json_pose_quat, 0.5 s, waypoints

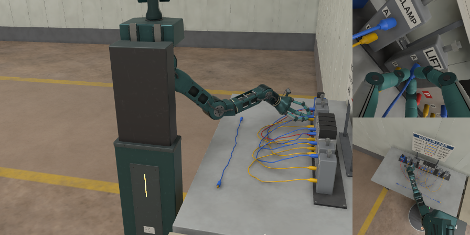R 463 -584 100, -1 -91 -41, -87 -20 46, 8, tips 0 -11 151, 12 7 153, -10 6 152. Base. Camera -1352 -496 874, 87 27 -40, 28 -96 -4
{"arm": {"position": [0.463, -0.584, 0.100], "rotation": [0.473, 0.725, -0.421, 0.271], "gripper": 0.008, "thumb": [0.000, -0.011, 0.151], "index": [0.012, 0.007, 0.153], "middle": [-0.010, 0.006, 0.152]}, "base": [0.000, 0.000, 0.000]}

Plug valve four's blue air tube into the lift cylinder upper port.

{"arm": {"position": [0.463, -0.591, 0.102], "gripper": 0.000, "thumb": [0.000, 0.003, 0.144], "index": [-0.007, -0.005, 0.140], "middle": [0.008, -0.004, 0.141]}}
